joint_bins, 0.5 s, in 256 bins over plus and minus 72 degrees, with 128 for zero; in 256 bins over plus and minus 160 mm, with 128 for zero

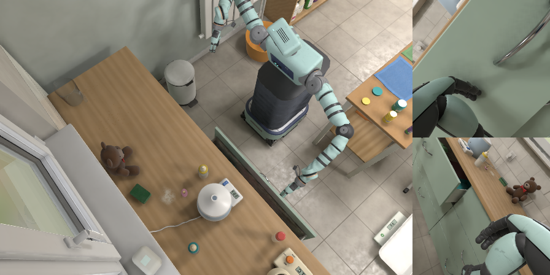R joints 86 128 -36 127 146 -77 34, 416 -312 409, 0 0 -100, 92 40 0, 36, tips 13 15 104, 17 64 105, 3 64 106. L joints 58 91 -66 77 115 -6 -11, 639 541 99, 33 0 -95, -95 1 -33, 81, tips 13 10 103, 18 -89 104, 3 -90 105. Torso joints 96. Base. Camera 1198 546 1883, -24 -29 -93, -76 65 -1

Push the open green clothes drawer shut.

128 128 128 128 128 128 128 114 128 128 128 128 128 128 128 128 128 127 114 142 110 133 117 118 254 128 128 128 128 128 128 128 128 128 128 128 128 128
